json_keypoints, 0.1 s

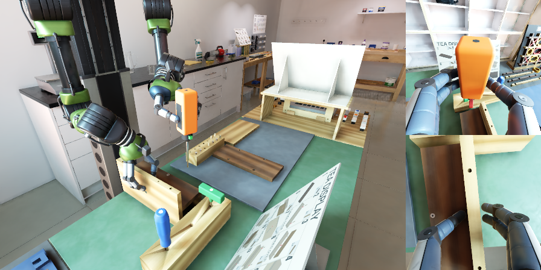R 471 -238 100, 31 -1 -95, 0 -100 1, 28, tips 0 -22 145, 12 23 146, -12 23 146. L 591 -175 330, 88 -29 -37, -31 -95 0, 35, tips 0 25 143, 12 -27 146, -12 -26 146. Base. Camera 932 -539 534, -55 70 -46, 79 61 -1
{"right": {"points": [434.1, -236.9, 214.7, 470.7, -213.7, 100.3, 470.6, -261.5, 100.5], "thumb": [0.0, -22.1, 145.0], "index": [11.5, 22.8, 146.3], "middle": [-11.5, 23.0, 146.4]}, "left": {"points": [484.8, -139.5, 375.0, 582.0, -200.6, 330.4, 599.2, -148.5, 330.4], "thumb": [0.0, 25.2, 143.4], "index": [11.5, -27.0, 146.4], "middle": [-11.5, -26.5, 146.0]}, "base": [0.0, 0.0, 0.000]}

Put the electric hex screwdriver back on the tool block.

{"right": {"points": [423.8, -236.9, 245.8, 460.4, -212.7, 131.4, 460.3, -262.1, 131.7], "thumb": [0.0, -23.2, 145.3], "index": [11.5, 22.3, 146.2], "middle": [-11.5, 22.6, 146.4]}, "left": {"points": [514.6, -185.7, 343.8, 618.2, -231.3, 299.3, 627.7, -192.7, 299.6], "thumb": [0.0, -13.1, 124.6], "index": [11.5, 11.5, 128.1], "middle": [-11.5, 10.2, 129.3]}, "base": [-0.1, -0.1, 0.000]}
